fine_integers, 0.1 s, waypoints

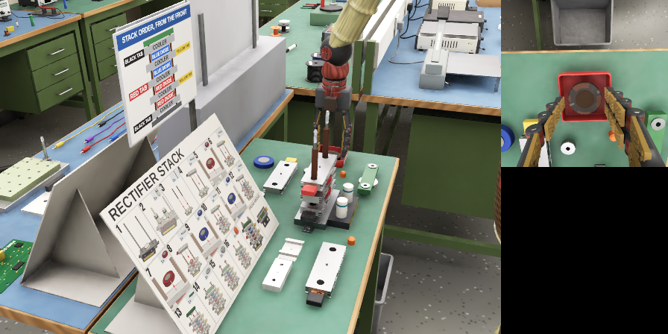R 478 -469 45, 0 0 -100, -95 31 0, 65. Camera 665 861 703, 3 -88 -48, -100 -2 -2
47847,-46860,4492,-18399,25451,-15,6476

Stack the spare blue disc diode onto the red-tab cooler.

47844,-46831,4582,-18498,25366,55,6796
